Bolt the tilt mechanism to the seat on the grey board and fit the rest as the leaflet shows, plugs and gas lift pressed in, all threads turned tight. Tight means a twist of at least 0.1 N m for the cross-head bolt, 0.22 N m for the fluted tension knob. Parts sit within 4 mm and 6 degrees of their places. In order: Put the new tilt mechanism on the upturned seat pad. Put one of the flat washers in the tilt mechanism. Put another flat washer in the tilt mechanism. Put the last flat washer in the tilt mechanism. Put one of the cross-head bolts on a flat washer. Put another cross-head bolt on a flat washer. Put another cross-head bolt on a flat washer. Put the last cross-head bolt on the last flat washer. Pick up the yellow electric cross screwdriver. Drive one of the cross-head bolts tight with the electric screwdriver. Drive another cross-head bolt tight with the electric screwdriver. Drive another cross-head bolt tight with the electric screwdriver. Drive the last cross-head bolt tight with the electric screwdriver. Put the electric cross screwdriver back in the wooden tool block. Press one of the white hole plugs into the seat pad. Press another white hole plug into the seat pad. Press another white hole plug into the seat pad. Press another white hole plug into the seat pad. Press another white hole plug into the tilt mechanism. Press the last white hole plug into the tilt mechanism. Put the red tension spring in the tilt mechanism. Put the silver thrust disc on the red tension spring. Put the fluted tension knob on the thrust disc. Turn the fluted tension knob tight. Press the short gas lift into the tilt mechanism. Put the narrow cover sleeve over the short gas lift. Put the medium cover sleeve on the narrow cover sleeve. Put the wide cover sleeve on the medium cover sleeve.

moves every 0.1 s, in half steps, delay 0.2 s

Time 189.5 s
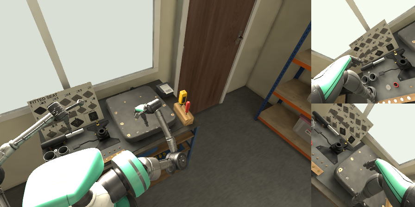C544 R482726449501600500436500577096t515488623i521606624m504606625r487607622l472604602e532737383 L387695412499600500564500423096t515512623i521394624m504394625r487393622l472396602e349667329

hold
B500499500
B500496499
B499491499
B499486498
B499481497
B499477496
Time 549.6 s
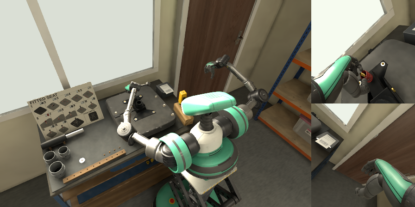C544 R607712550511599510461495592055t515512625i521582626m504582626r487583622l472585609e672709483 L462750530495600507537509407014t517474607i518434608m507456567r490459560l479459554e463722420

L500502500
hold
hold
hold
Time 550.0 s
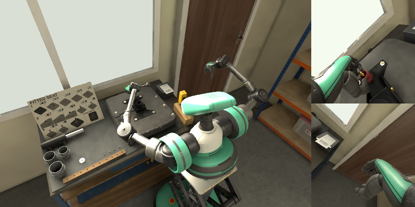C544 R607712550511599510461495592055t515512625i521582626m504582626r487583622l472585609e672709483 L462751530495600507537509408014t517474607i518434608m507456567r490459560l479459554e463723420

hold
L500498500t500499499i500503499r500500501
Lt500499500i500501500r500500501
Lt500501500i500499500r500500499
L501492498t500502500i500498500r500500499
L499468497t500503500i500497500
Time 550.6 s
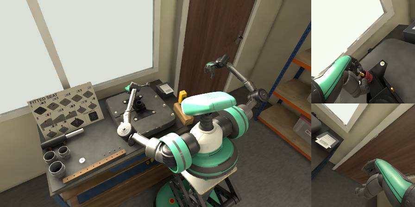C544 R607712550511599510461495592055t515512625i521582626m504582626r487583622l472585609e672709483 L462751530495600507537508407014t517474607i517434608m507456567r490458560l479459554e463723420

L494446490t500501500i500499500m500500501r500500501
L476452460500502500500t499505500i499494500m500500503r500501503l500501502e475480466
L455472425500504500500i499494499m500501505r500502503l500502503e456492430
L440488406500506500500m500500505r500502503l500501504e452502412
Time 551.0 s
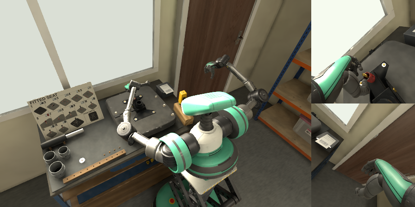C544 R607712550511599510461495592055t515512625i521582626m504582626r487583622l472585609e672709483 L461743528495600507537509407018t517476607i517431608m507456568r490459560l479459554e460720418

L438496402498508499500r500500502l500501502e460506407
L439502403498510499500r500500502l500500502e468504405
L441504404498510499500m500500501r500500502
L441508404498508499500r500500502
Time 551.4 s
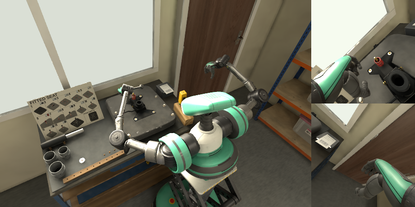C544 R606712550511599510461495592055t515512625i521582626m504582626r487583622l472585609e672709483 L449741508495600508532509406025t516481607i516426607m507456573r490460564l478461558e452720398

L441510404498508499500
L443512405496510498500
L442514406496510498500
L442518406498508499500
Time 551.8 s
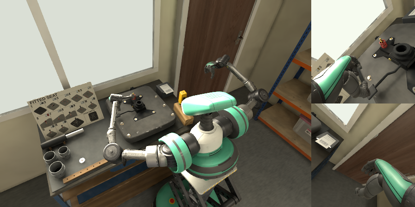C544 R607712550511599510461495592055t515512625i521582626m504582626r487583622l472585609e672709483 L436743488496600507526508404025t516481607i516426607m507456574r490460566l478461559e449720377

L442520406498508499500
L444522407498508499500
L444524407498508499500
L443526409498508499500
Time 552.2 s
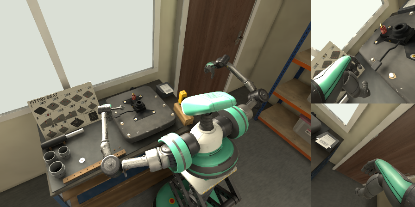C544 R607712550511599510461495592055t515512625i521582626m504582626r487583622l472585609e672709483 L423747468497600506520506402025t516481607i516426607m507456574r490460566l478461559e451717359

L443528409498508499500
L444532410498508499500
L444536410500508500500
L446542411500510500500
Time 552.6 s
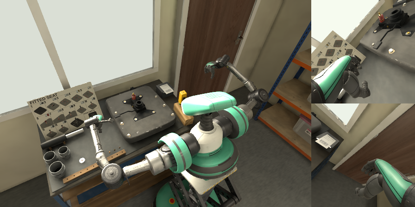C544 R607712550511599510461495592055t515512625i521582626m504582626r487583622l472585609e672709483 L411753448498600505514506401025t516481607i516426607m507456574r490460566l478461559e455711347

L448546412497510501500
L448548417497508501500
L449552418498508499500
L450560420498508499500
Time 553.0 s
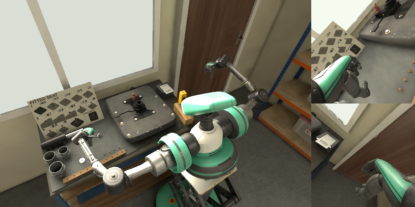C544 R607712550511599510461495592055t515512625i521582626m504582626r487583622l472585609e672709483 L399763429499600505507505400025t516481607i516426607m507456574r490460566l478461559e458708343

L455562428497508501500
L466556442
L475542459
L487522477500500500500
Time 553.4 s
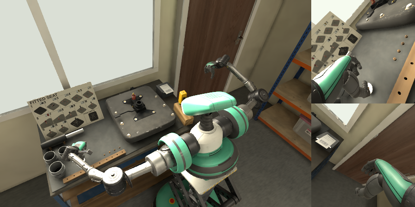C544 R607712550511599510461495592055t515512625i521582626m504582626r487583622l472585609e672709483 L389775412499600504502504400025t516481607i516426607m507456574r490460566l478461559e456711345

hold
L500500500
hold
hold
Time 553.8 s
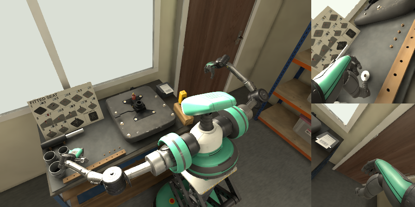C544 R607712550511599510461495592055t515512625i521582626m504582626r487583622l472585609e672709483 L387780408499600504502504400025t516481607i516426607m507456574r490460566l478461559e456712346

L500510500
L498520499
L498516499
Lt500498500i500503500
L503500499t501496500i501505500
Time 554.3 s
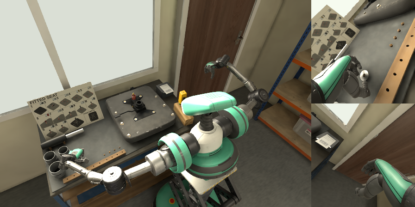C544 R607712550511599510461495592055t515512625i521582626m504582626r487583622l472585609e672709483 L387782408499600504501504400025t516481607i516426607m507456574r490460566l478461559e456713346

hold
Li501505500
L500498500t500498500i500505501
Lt500497500
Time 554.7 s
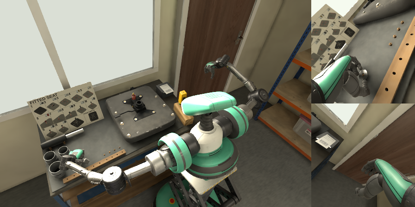C544 R607712550511599510461495592055t515512625i521582626m504582626r487583622l472585609e672709483 L387783408499600504502504400019t517477607i517430607m507456574r490460566l478461559e456713346

Li500505500
Lt500501499i500501499
Lt501499499i501504498m500500499r500500499
Lt500496498i501506497m500500497r500500497l501500497
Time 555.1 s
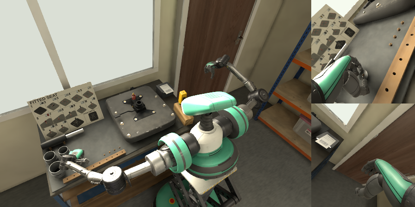C544 R607712550511599510461495592055t515512625i521582626m504582626r487583622l472585609e672709483 L387782408499600504502504400016t517476607i517433609m507456574r490460566l478461559e456713346

Lt500494498i501507497
Lm500500497r500500497
Lt500495498m500500497r500500497l501499498
L502498501m500500497r500500497l501499498
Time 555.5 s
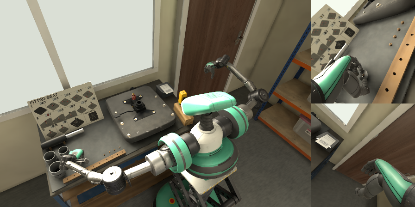C544 R607712550511599510461495592055t515512625i521582626m504582626r487583622l472585609e672709483 L387782408499600504502504400016t517475607i517433608m507456571r490460563l479461557e456713346

L503482504m500500497r500500497l500500498
L505460507m500500497r500500497l500500498
L515436522500498500500
L526420539500496500500m500500497r500499498l500499498
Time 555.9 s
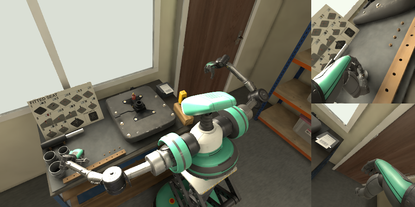C544 R606712550511599510461495592055t515512625i521582626m504582626r487583622l472585609e672709483 L387780409499600504502504400016t517475607i517433608m507456568r491460560l479460554e456712345

L533416552500494500500e507486483
L537422561500492500500e506494489
L542432569500492500500m500499498r499499499l500499499
L546438573500492500500
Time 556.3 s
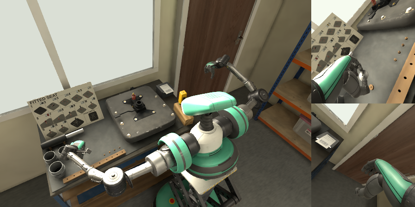C544 R607712550511599510461495592055t515512625i521582626m504582626r487583622l472585609e672709483 L393764418499600504505504400016t517475607i517433608m507456564r491460558l479459552e458708342

L549446577501492498500
L550452580503492499500r500499499
L552460583500494500500
L553464586500494500500
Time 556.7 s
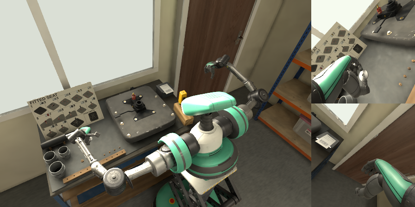C544 R607712550511599510461495592055t515512625i521582626m504582626r487583622l472585609e672709483 L403751434499600504511504401016t517475607i517433608m507455563r490459557l478458552e457709344

L552468588501492498500
L553472586501492498500
L555476587502492501500
L557480588502492501500
